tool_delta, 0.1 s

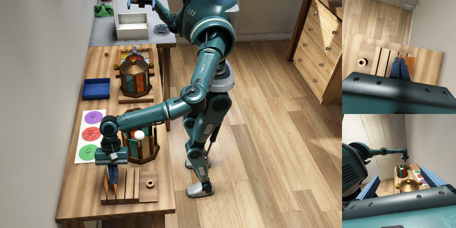R -147 645 1457, 3 7 -100, -100 -8 -3, 110. L -202 919 628, 2 91 -41, -100 -1 -6, 2. Base. Camera 1033, 0 69 73, 100 0 0

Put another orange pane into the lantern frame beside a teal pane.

L504500490500500500502 B500500500
